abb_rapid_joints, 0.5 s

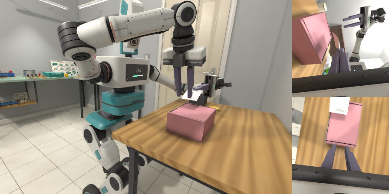R joints 116 41 -93 83 -57 90 -44, 494 -150 989, 0 37 -93, 100 0 0, 30. L joints 55 38 -36 76 -41 90 19, 469 102 965, -29 -95 -10, -3 -9 100, 0. Torso joints 210. Base. Camera 663 -648 1090, -55 80 -24, 81 58 5
T_ROB_R: MoveAbsJ [115.5,41.2,-92.9,82.9,-56.8,90.4,-44.1], vmax, fine, tool0;
T_ROB_R: g_MoveTo 30.0;
T_ROB_L: MoveAbsJ [55.0,38.1,-36.0,75.8,-41.5,90.3,19.4], vmax, fine, tool0;
T_ROB_L: g_MoveTo 0.2;
Set_torso [210.4];
Set_base [0.0,0.0,0.0];

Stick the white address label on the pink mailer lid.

T_ROB_L: MoveAbsJ [59.2,27.9,-40.5,67.1,-46.4,86.9,16.9], vmax, fine, tool0;
T_ROB_L: g_MoveTo 0.0;
Set_base [0.1,-0.1,0.0];
